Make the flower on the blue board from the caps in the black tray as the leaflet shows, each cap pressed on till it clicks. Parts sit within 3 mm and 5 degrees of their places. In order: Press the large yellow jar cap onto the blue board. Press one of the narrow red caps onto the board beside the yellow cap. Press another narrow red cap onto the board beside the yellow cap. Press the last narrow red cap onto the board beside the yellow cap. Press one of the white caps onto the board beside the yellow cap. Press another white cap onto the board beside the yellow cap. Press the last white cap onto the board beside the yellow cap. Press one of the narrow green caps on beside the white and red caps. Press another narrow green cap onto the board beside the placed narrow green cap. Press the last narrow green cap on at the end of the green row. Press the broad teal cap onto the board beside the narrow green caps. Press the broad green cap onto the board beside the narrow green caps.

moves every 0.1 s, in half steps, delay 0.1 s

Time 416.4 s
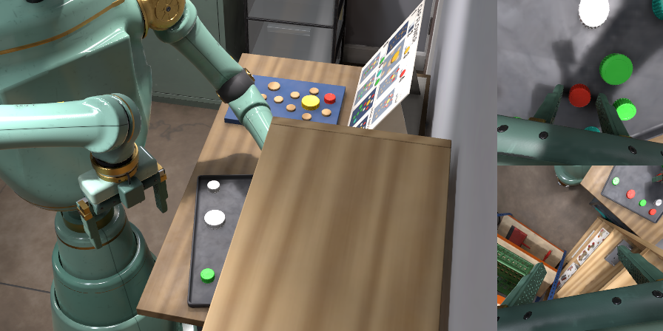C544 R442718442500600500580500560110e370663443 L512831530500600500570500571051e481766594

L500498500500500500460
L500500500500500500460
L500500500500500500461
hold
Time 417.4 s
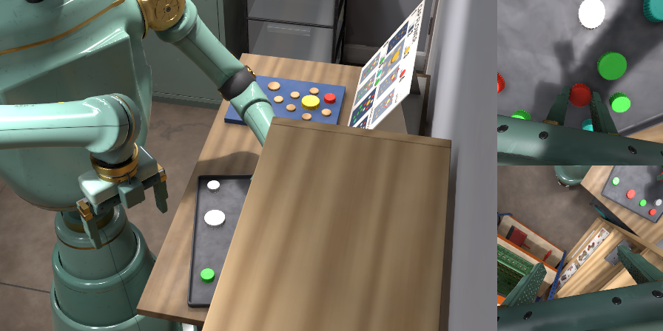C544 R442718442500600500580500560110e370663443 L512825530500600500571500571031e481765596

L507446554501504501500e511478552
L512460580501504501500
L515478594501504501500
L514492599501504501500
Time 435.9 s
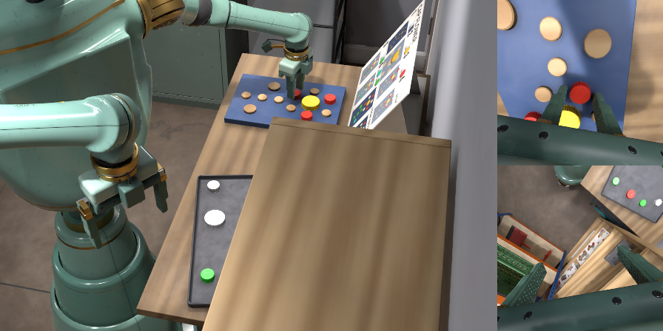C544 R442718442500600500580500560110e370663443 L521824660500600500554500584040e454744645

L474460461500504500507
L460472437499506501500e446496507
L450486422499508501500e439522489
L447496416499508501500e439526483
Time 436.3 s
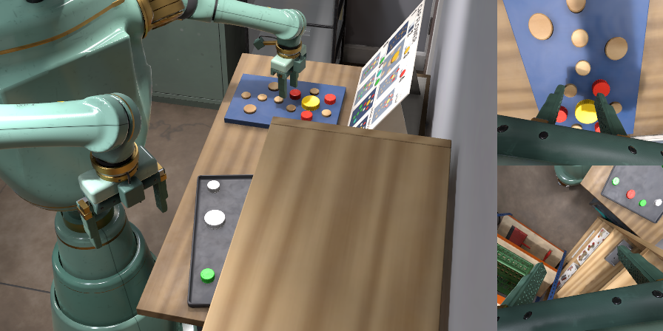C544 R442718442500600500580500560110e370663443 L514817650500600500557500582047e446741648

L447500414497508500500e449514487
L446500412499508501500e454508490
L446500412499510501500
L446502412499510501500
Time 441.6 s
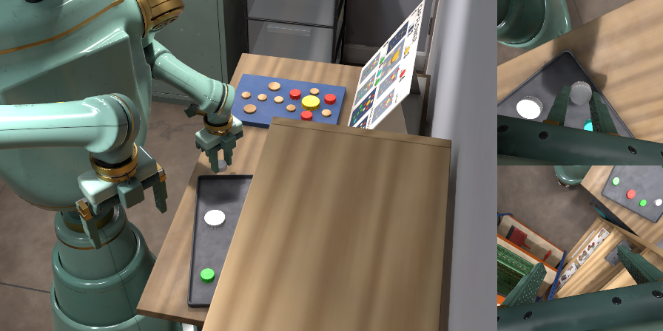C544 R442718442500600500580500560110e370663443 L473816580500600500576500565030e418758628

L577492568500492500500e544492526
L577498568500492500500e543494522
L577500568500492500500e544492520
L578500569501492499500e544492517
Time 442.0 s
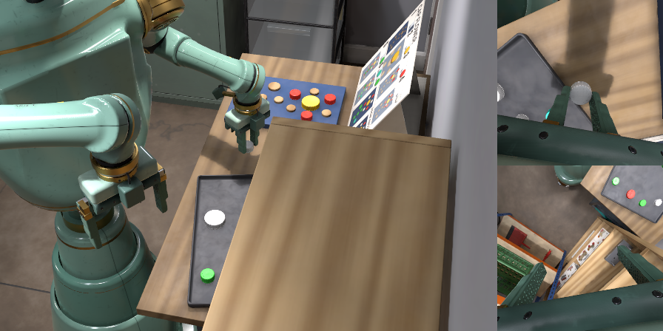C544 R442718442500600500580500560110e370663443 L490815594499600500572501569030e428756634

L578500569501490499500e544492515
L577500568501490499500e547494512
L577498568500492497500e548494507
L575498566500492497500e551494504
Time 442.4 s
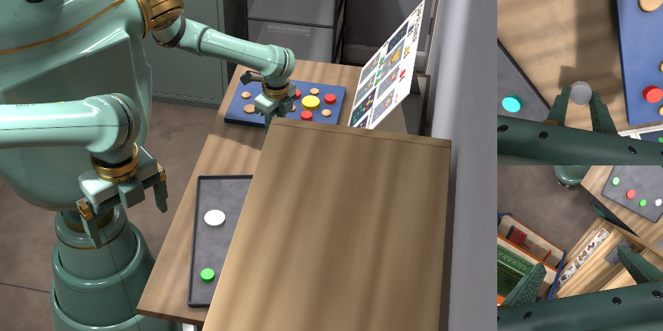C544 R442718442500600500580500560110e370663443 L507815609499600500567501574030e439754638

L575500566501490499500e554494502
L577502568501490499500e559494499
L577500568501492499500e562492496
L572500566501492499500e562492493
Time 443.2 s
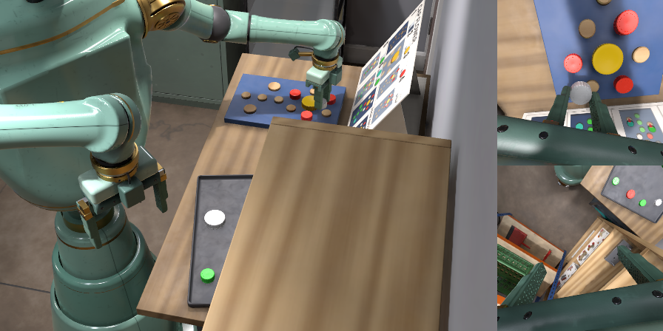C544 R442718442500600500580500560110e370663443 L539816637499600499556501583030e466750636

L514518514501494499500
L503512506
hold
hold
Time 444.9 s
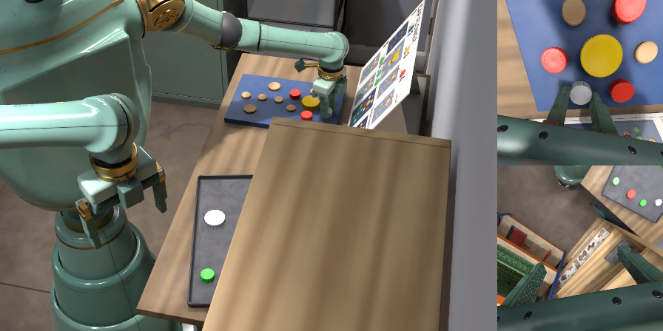C544 R442718442500600500580500560110e370663443 L542827640500600500554500584030e473752630

hold
hold
L500508500
L499498501500500500500
L500496500
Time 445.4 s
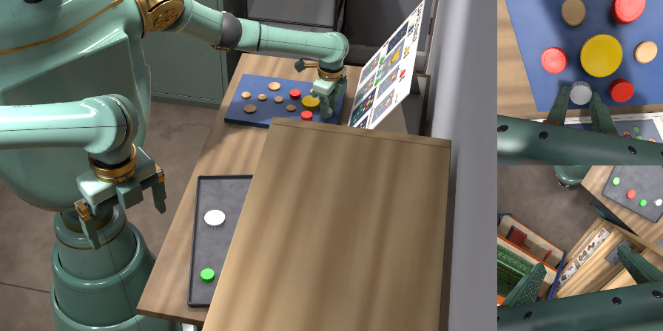C544 R442718442500600501580500560110e370663443 L542827640500600500554500584030e473752630

hold
L500496500
hold
hold
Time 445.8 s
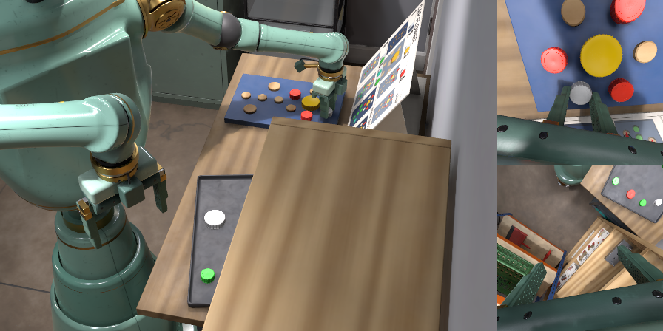C544 R442718442500600500580500560110e370663443 L542827640500600501554500584030e473752631

hold
L500498500500500500515
L500500500500500500510
hold
hold
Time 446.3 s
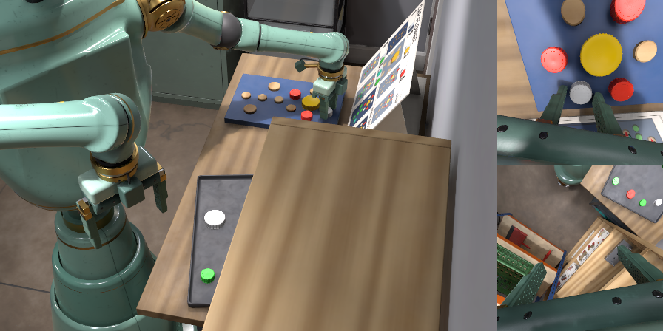C544 R442718442500600500580500560110e370663443 L543827640500600501554499584040e473752631

L497496500
L497480500
L497462497
L490452482
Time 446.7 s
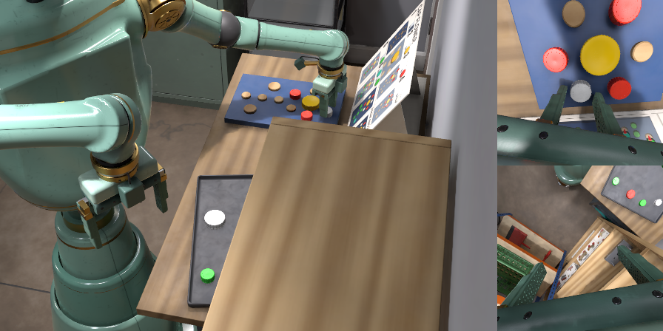C544 R442718442500600500580500560110e370663443 L542823640500600501554499584040e472751632

L479450461499500501511
L465464436e461510509
L453480416
L448492406
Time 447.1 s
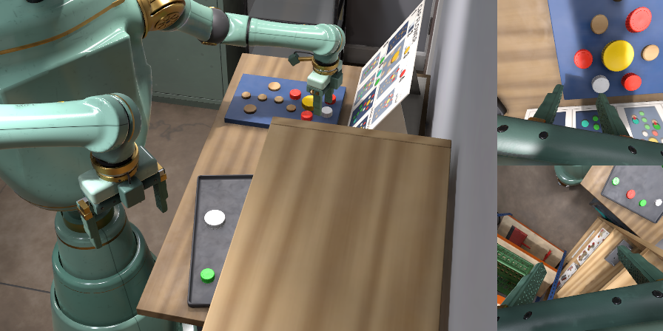C544 R442718442500600500580500560110e370663443 L537815629500600501554499584051e465751635

L447498402
L445502404e471518489
L447502405e477520486
L448500404e484518485
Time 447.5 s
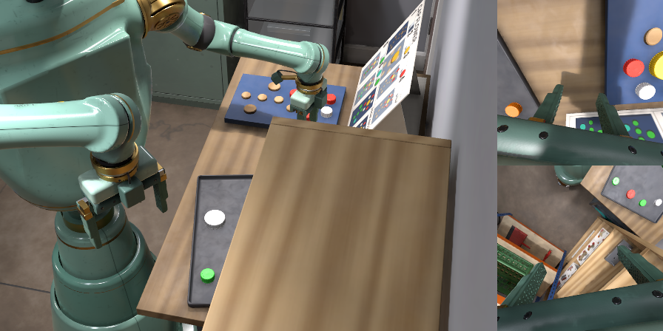C544 R442718442500600500580500560110e370663443 L525814608501600501554499584051e458755635

L447500402e490518482
L447500402e495518479
L448500404e499522475
L448500404e502524469
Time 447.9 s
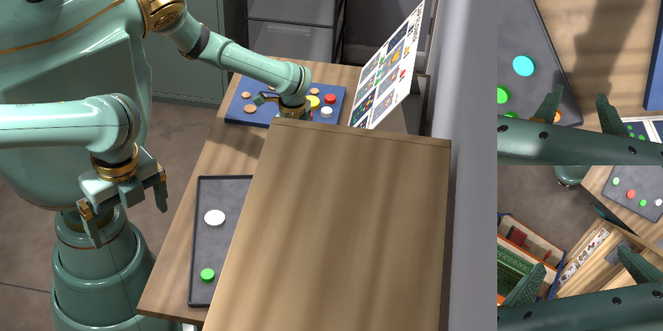C544 R442718442500600500580500560110e370663443 L514814587501600501554499584051e455759631

L448500404e503526465
L447500405e506526459
L447500405e506528453
L450502408e502530446
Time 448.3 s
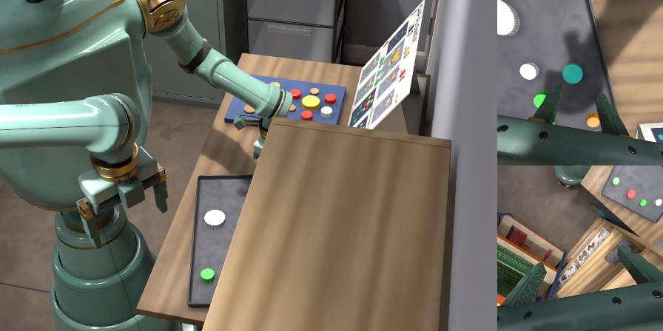C544 R442718442500600500580500560110e370663443 L502814566501600501554499584051e455764623

L454506415e497530442
L462514430
L471522450499500501500
L482524469
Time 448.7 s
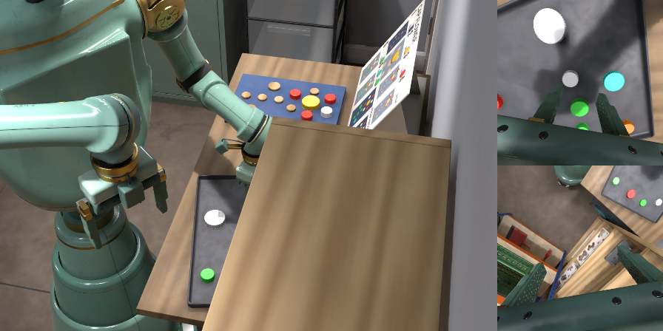C544 R442718442500600500580500560110e370663443 L493817549500600501553499585051e455771611

L493522487
L497514497
hold
hold
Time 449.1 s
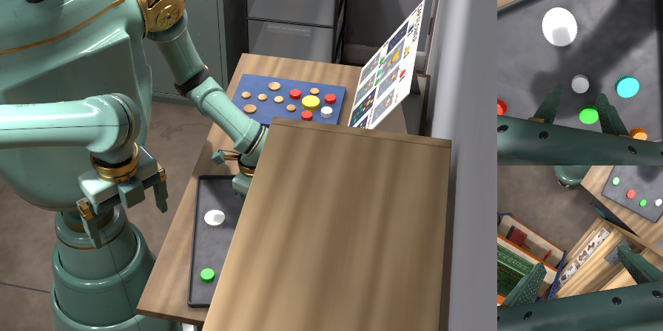C544 R442718442500600500580500560110e370663443 L491821546500600500553500585051e454772608

L500498500
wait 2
L500514500
L499528501
L499534501
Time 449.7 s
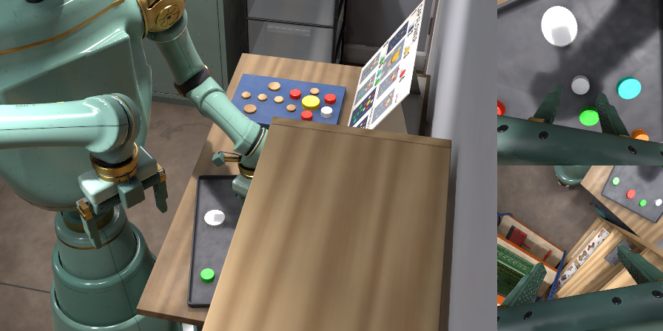C544 R442718442500600500580500560110e370663443 L491823546500600500553500585051e454772608

L499534501
L500530500
L499522501
L499510501
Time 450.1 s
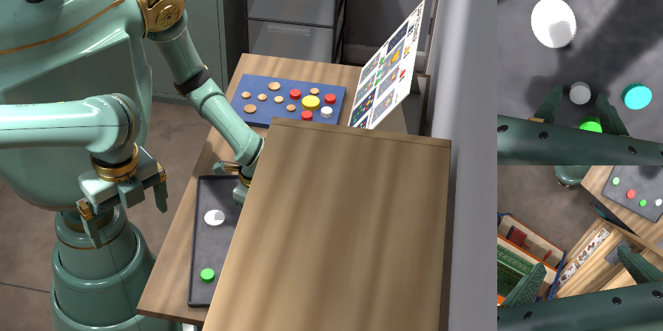C544 R442718442500600500580500560110e370663443 L491830546500600500553500585051e454772608

L500502500
L500500500
L500500500500500500460
L499500501500500500460
L500498500500500500460
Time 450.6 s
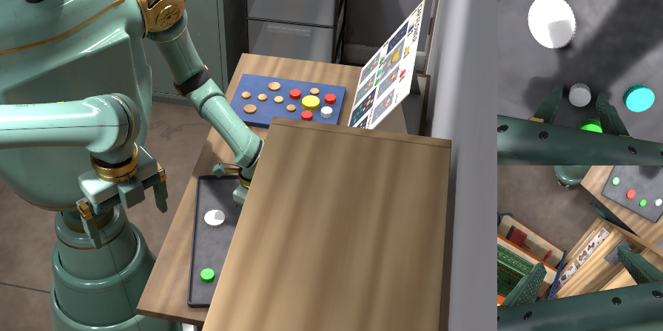C544 R442718442500600500580500560110e370663443 L491831546500600500553500585046e454772608

L500498500500500500490
L500500500500500500490
L499500501500500500490
hold
hold
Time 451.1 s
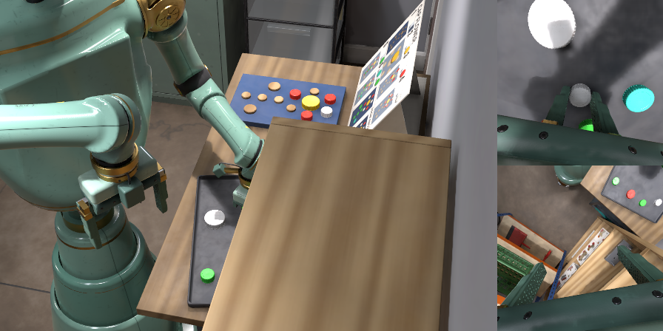C544 R442718442500600500580500560110e370663443 L491831546500600500553500585032e454772608

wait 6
L499498499
hold
L499500499
hold
hold
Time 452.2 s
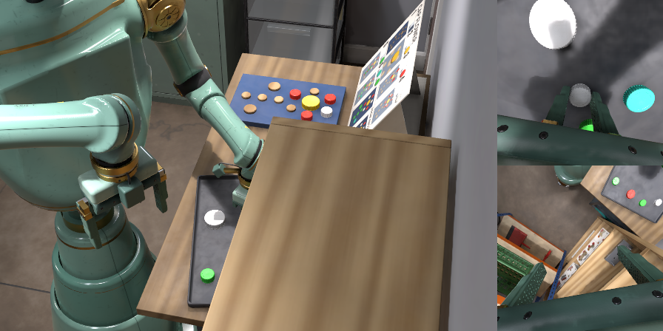C544 R442718442500600500580500560110e370663443 L491831546500600500553500584032e454772608

L500480500
L500458503
L502444513
L506438528
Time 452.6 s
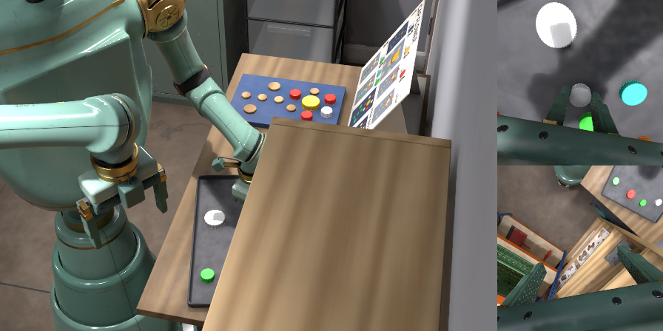C544 R442718442500600500580500560110e370663443 L491825547500600500553500584032e454772609

L515446556
L522462584e496470562
L525478598e486464570
L528492604e480460570
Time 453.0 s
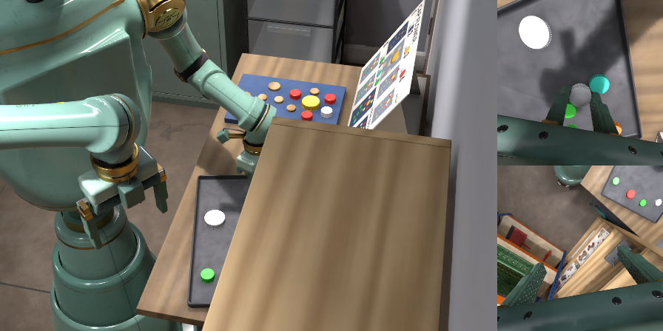C544 R442718442500600501580500560110e370663443 L495814561500600500554500584032e453768618

L528498604e476460563
L526500603e473462554
L525500604e471464547
L525500604e471468539
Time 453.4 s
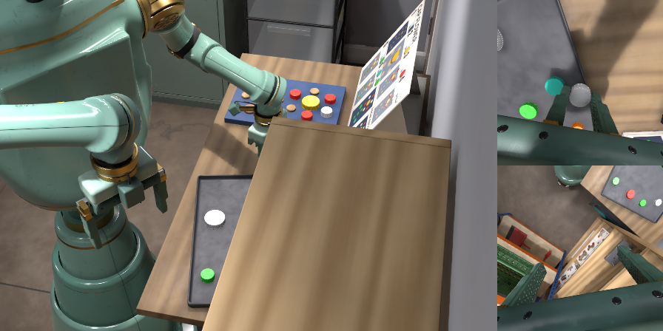C544 R442718442500600501580500560110e370663443 L501814583499600500554501584032e448759632

L526500603
L526500603
L526500603
L526500603e485482516
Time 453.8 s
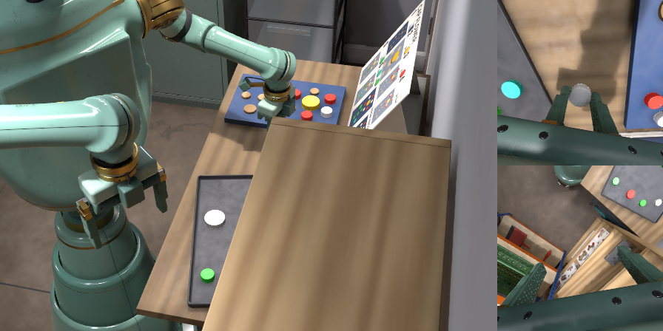C544 R442718442500600501580500560110e370663443 L507814606499600500554501584032e443752640

L526500603
L525500601
L525500598
L523502594501500499500
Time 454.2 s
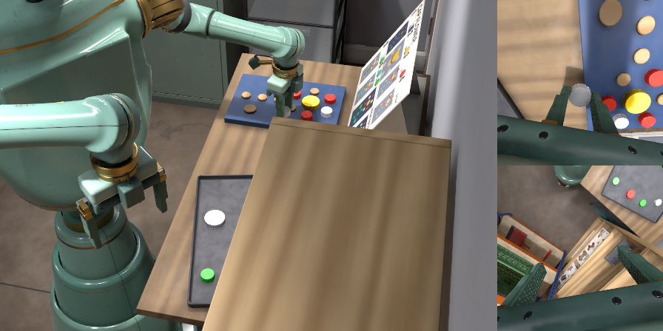C544 R442718442500600500580500560110e370663443 L513814629499600499554501584032e442747643

L519508579
L514512560
L509516537
L505516518
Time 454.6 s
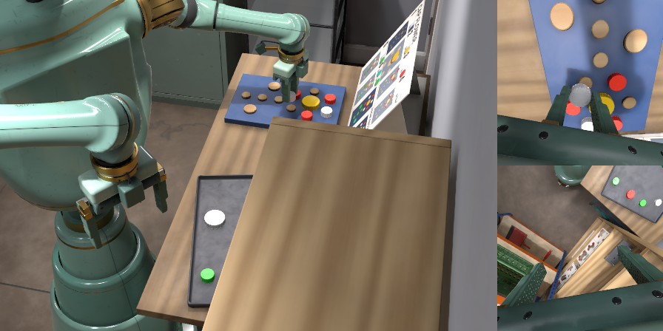C544 R442718442500600500580500560110e370663443 L517816645499600499554501584032e445745645

L500510508e500512492
Le497508494
hold
hold
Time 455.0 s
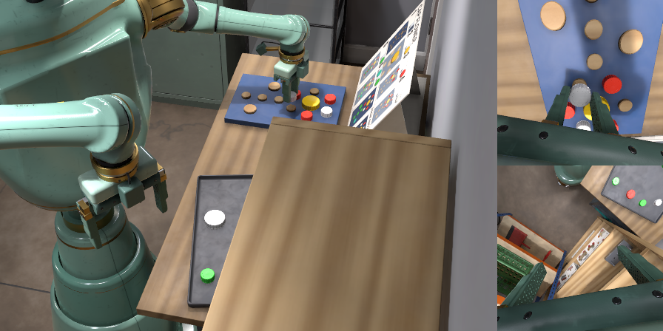C544 R442718442500600500580500560110e370663443 L517818647500600500554500584032e446747644

L503512497
L504524496
L501526499
L499524499
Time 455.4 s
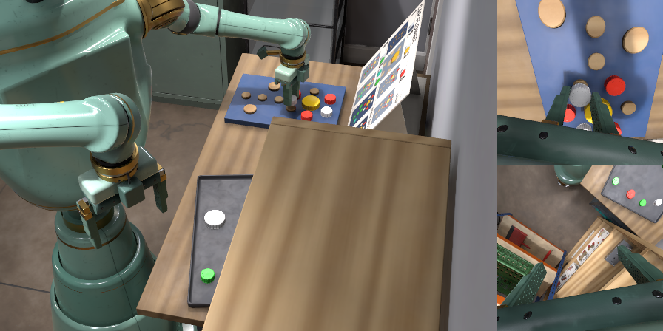C544 R442718442500600500580500560110e370663443 L517821646499600500554500584032e447748643

L499524499
L500522500
L500518500
L500516500
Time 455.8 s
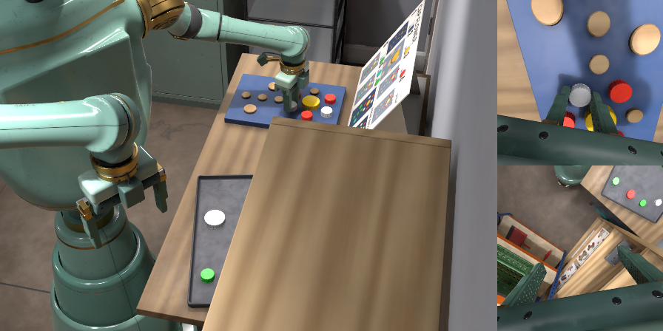C544 R442718442500600500580500560110e370663443 L517827646499600500554500584032e448751641

L500514500
L500516500
hold
hold
L499506499
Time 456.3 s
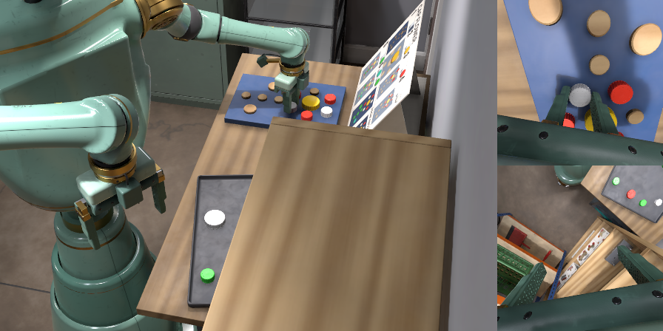C544 R442718442500600501580500560110e370663443 L517827646500600501554500584032e448751640

L499498499500500500500
L499496499
hold
hold
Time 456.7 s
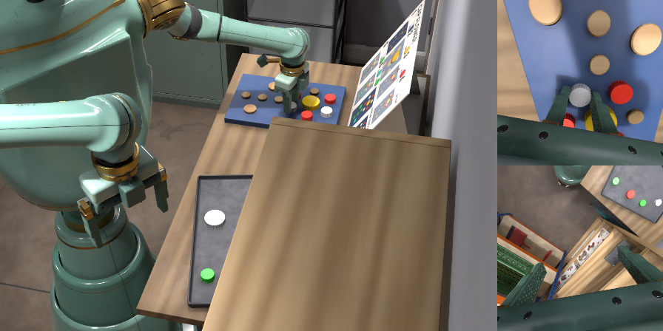C544 R443718442500600500580500560110e370663443 L517827646500600501554499584032e448751640

L500498500
L500500500500500500514
L500500500500500500508
hold
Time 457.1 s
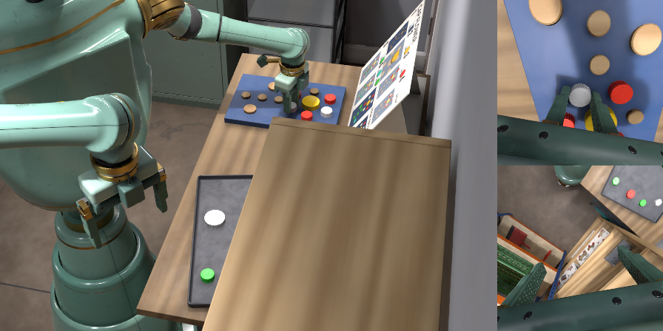C544 R442718442500600500580500560110e370663443 L517827646500600501554499584034e448751640

hold
L499496501
L499480501
L500462497
